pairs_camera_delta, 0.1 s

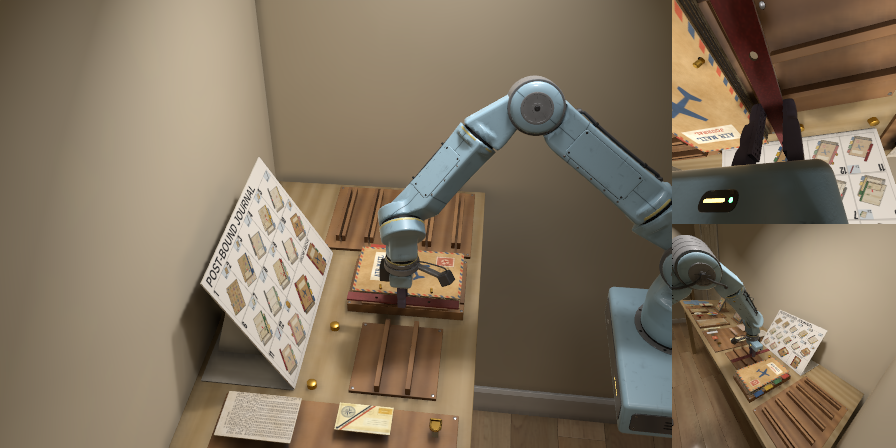R 134 155 1694, 5 80 60, -18 60 -78, 21. Base. Camera 1240, -5 -79 -61

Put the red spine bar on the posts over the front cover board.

position x=+4 y=-15 z=+22 rotation rx=+0.1 ry=+0.0 rz=+0.0 grip=-21 | base forward=+0 left=+0 turn_left=+0.0
